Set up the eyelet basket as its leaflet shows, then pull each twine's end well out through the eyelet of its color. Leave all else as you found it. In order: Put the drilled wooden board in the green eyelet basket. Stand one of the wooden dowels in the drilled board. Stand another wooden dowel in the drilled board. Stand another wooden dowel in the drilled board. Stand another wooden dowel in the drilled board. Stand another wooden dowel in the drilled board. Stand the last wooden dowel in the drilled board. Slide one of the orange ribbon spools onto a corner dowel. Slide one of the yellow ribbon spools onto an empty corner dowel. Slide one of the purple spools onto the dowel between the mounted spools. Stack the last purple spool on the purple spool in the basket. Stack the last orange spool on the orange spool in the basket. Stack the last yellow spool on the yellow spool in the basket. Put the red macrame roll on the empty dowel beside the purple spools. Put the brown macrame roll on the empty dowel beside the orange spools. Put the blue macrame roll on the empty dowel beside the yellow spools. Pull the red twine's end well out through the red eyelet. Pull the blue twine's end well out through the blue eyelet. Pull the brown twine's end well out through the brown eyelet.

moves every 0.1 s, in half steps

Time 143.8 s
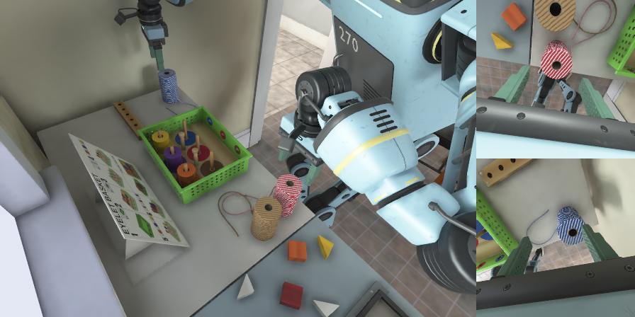C549 R442620457500600500457500591077e502561505 L541621347500600500442500582077e579580281

hold
R500500500 L500506500
L498522501
L499542503
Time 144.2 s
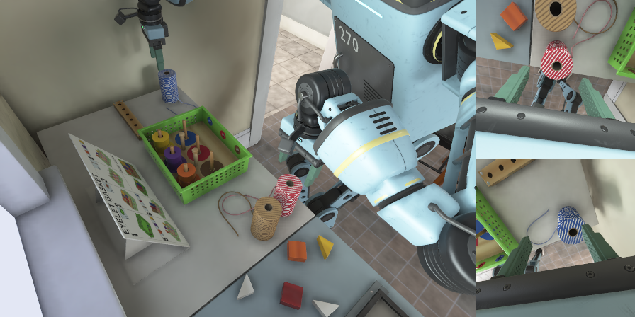C549 R442620457500600500457500590077e502561505 L541623347500600500442500582077e580581281

L500556504
L499562503
L500560500
L500552500
